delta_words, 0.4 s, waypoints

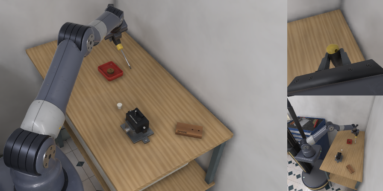R -104 903 1303, -4 83 56, 88 -24 41, 33. Base. Camera 997, 2 70 71, 100 -4 0

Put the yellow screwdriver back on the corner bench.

R right 7 down 46 away 33 tipaway 12 ccw 3 tipleft 14 close 3 B500500500
